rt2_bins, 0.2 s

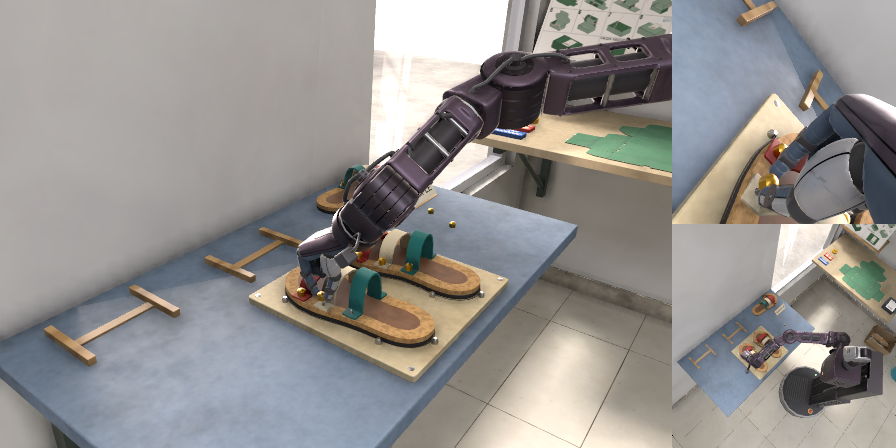R 623 6 56, -4 -11 -99, 89 -46 1, 2, tips 12 29 105, 14 49 106, 5 37 58, -8 35 52, -18 33 47. Base. Camera 521 714 513, 10 -89 -44, -99 -12 2

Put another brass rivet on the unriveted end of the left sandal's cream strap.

0 128 128 128 129 127 128 255 128 128 128 128 128 128 128 128 128 128 128 128 128 128 128 128 128 128
